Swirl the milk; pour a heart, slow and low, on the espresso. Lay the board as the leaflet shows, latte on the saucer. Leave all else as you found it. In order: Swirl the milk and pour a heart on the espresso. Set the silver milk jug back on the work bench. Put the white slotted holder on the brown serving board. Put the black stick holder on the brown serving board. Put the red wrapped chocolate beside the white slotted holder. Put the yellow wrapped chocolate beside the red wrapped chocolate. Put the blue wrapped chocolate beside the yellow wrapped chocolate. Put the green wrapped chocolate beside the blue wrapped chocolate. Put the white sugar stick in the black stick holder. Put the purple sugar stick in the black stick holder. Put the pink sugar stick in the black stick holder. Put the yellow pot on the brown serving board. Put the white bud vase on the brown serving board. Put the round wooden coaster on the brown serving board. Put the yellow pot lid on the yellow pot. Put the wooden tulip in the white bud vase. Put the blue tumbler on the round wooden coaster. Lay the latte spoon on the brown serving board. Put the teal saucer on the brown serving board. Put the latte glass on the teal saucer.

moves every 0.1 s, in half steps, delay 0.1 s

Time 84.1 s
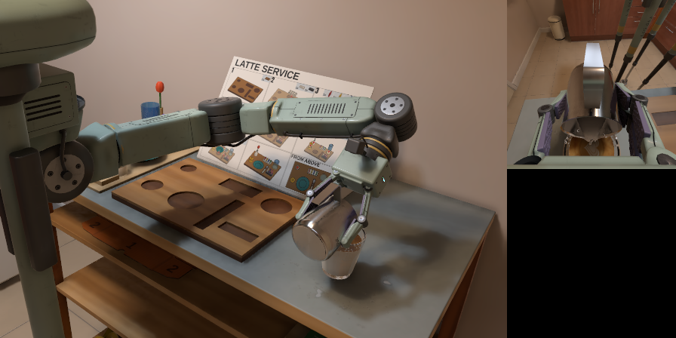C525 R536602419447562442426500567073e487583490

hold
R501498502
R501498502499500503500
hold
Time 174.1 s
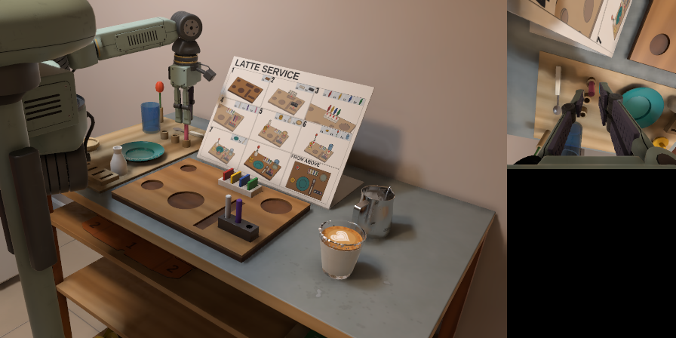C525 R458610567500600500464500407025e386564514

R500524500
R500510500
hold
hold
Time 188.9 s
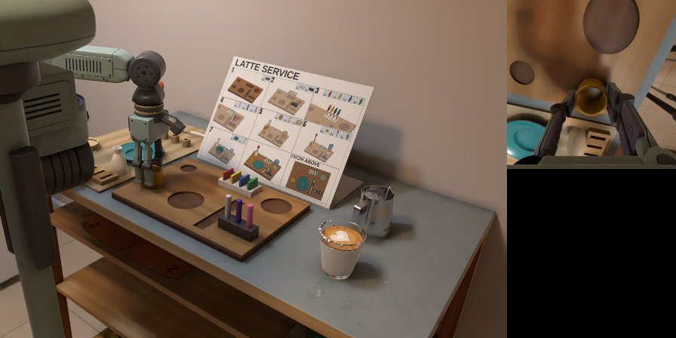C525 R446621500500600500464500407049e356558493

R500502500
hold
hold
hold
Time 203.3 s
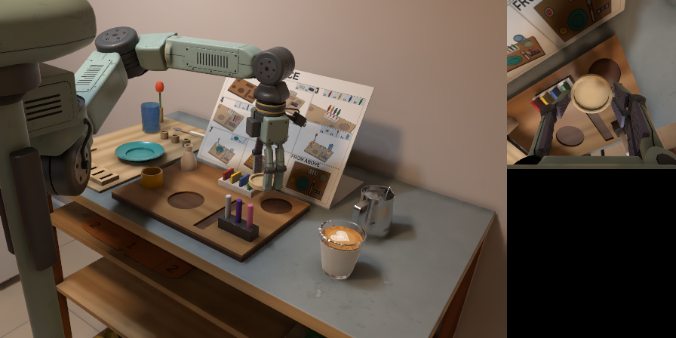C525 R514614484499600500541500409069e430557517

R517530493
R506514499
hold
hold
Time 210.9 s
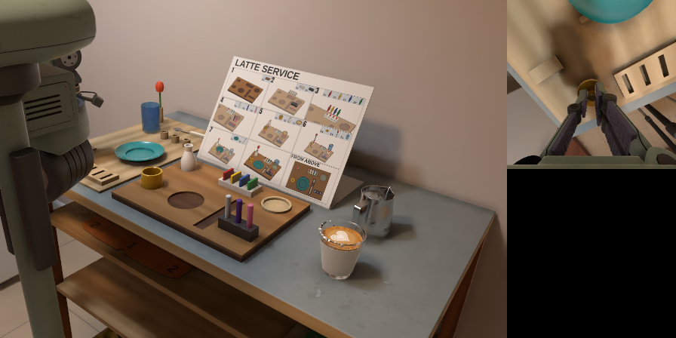C525 R389622532500600500541500409012e333569461

R567442468
R590450452
R602462446
R605478442
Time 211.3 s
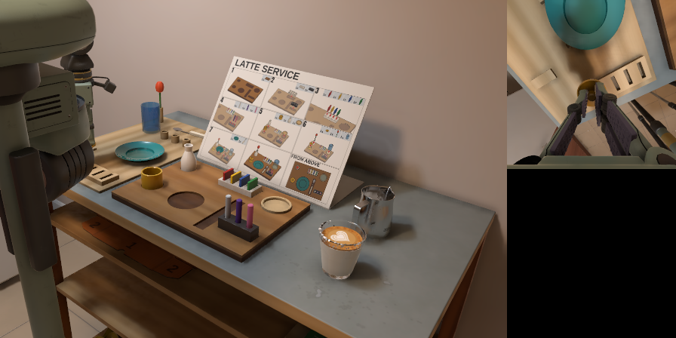C525 R401611526500600500540500409012e336561464

R606488439
R605494437
R608498436
R603504438e548484567
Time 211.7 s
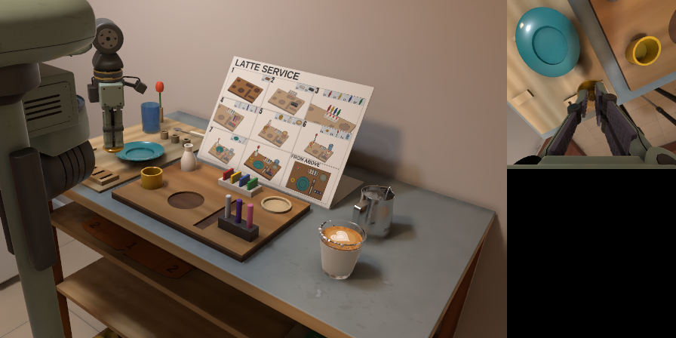C525 R423607514499600500541501409012e343554473

R594510443e551504575
R577514453e546504563
R554512466
R531508481
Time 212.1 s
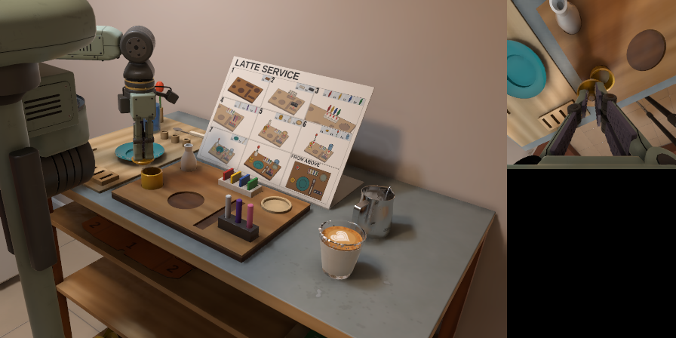C525 R442609502499600500540501409012e353552487

hold
hold
hold
hold
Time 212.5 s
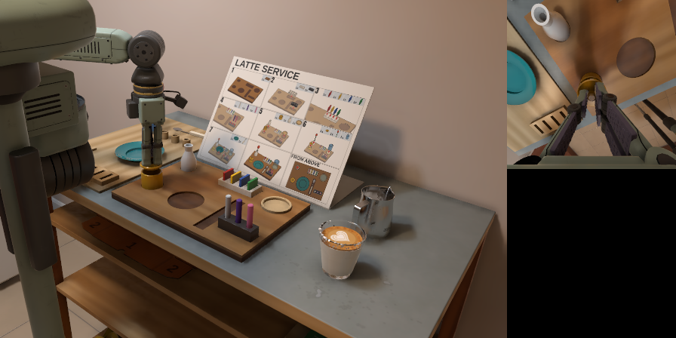C525 R446610500500600500541500409012e356550489

R503506501
R503510501
R503512501
R500512500
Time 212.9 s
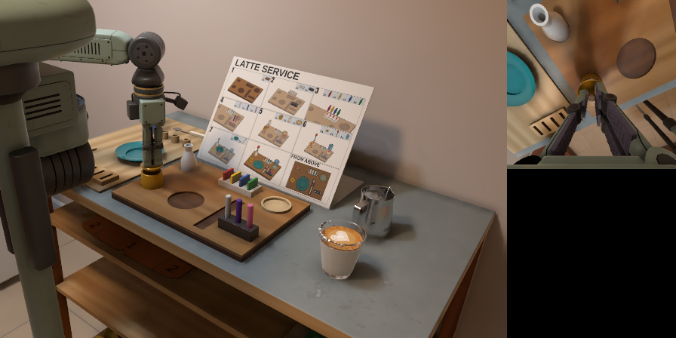C525 R446611500500600500541500409012e356551490

R500514500
R500514500
R500510500
hold
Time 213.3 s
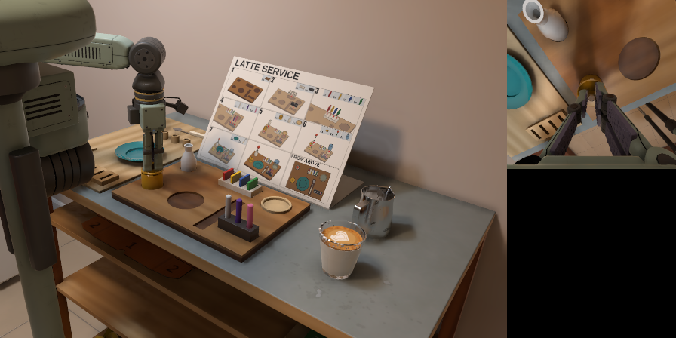C525 R446614500500600500541500409012e357552490

R500502500
hold
hold
R500500500500500500513
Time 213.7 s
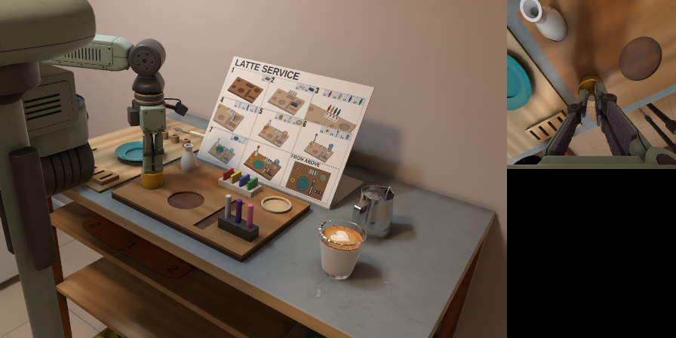C525 R446615500500600500541500409012e356552491

hold
hold
hold
R500502500
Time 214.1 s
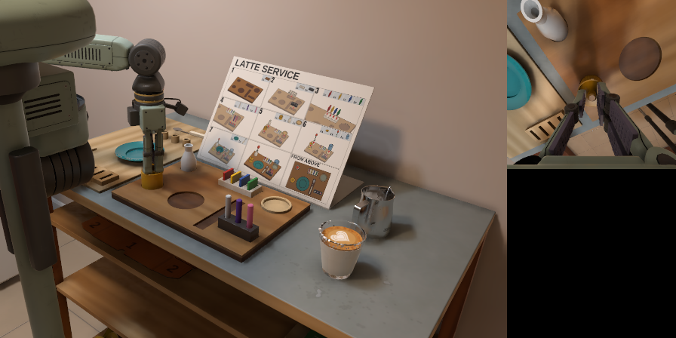C525 R446614500500600500541500409022e356552490

hold
R500490500
R500466500e500500500
R500440512e503514510
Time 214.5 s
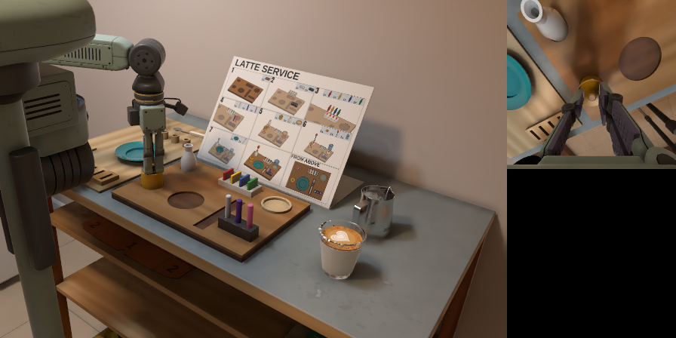C525 R446614500500600500541500409025e356552490

R500422532e508508514
R500422562500500500519e516492512
R499430594e522486515
R497448618
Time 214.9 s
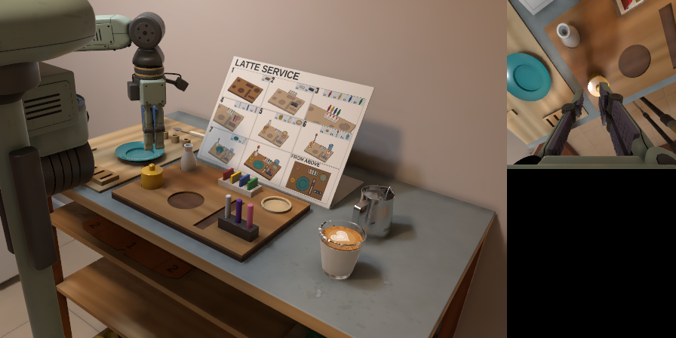C525 R446600506500600500541500409026e358552492

R496466630
R495480635
R495490635
R494498634
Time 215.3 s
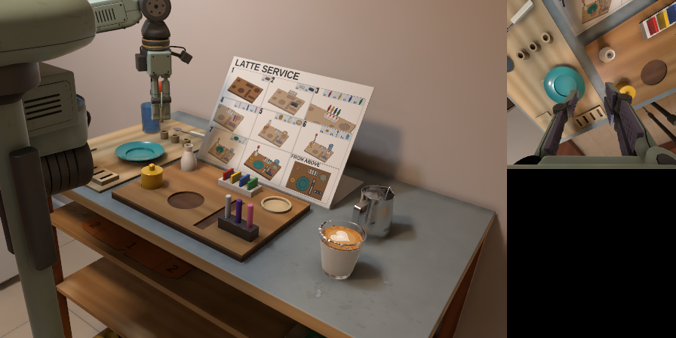C525 R445591532500600499541499409044e365552498

R493508627
R493512607
R495514574
R498510542
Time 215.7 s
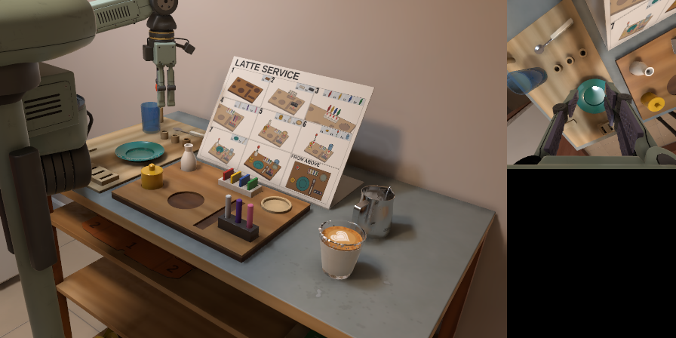C525 R444592557500600499541499409044e374554505

R498506517
R500502504
hold
hold
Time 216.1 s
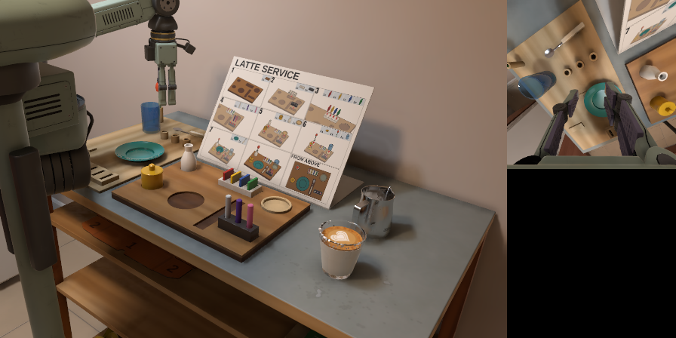C525 R444593562500600500541500409044e376555507

B501502500
B505508500
B510518500
B515527500
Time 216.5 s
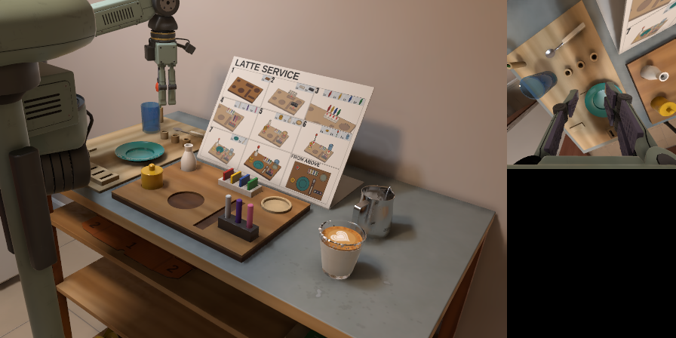C525 R443593563500600500541500409044e375555508

B518534500
B520536500
B519535500
B517531500
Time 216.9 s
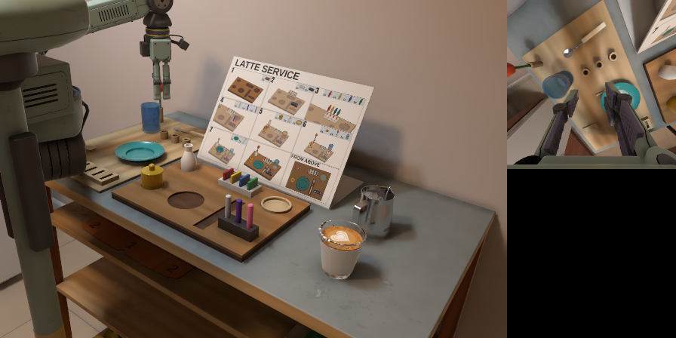C525 R437593576500600500541500409044e369555521

B513524499
B508515500
hold
hold
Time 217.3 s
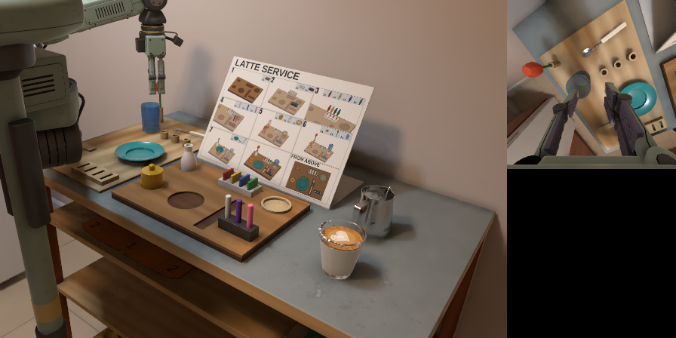C525 R432593587500600500541500409044e364555532

hold
hold
hold
hold
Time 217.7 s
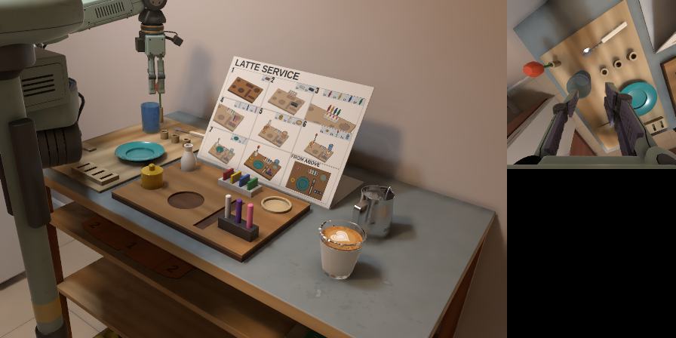C525 R432593587500600500541500409044e364555532

hold
R499488507
R499474519
R499464551
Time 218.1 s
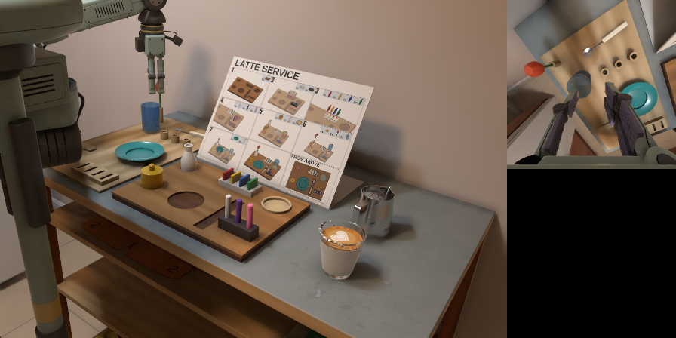C525 R432592588500600500541500409044e364555532

R496466584
R495482603
R495498603
R497510577
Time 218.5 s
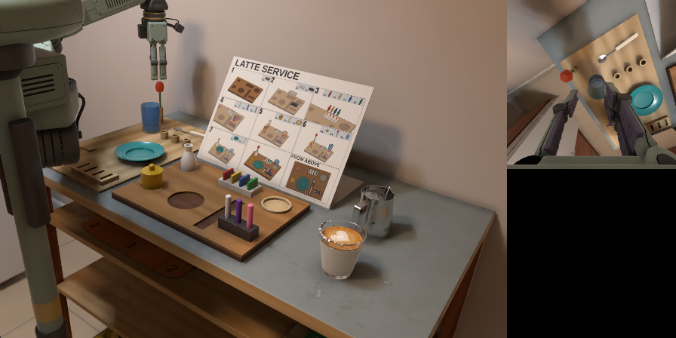C525 R431586603500600499541499409044e376553537

R498514549
R497512524
hold
hold
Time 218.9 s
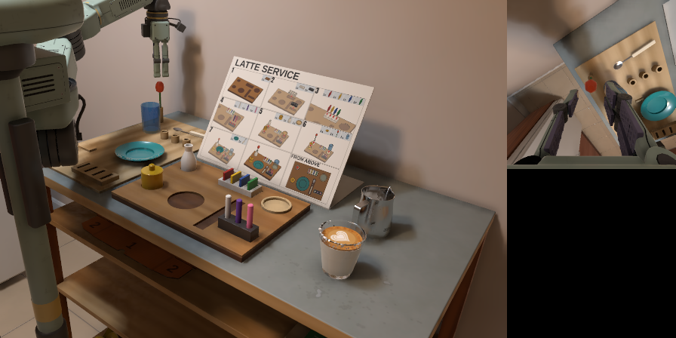C525 R430588614500600499541499409044e387554541

hold
R502512499
R502526499
R502548499
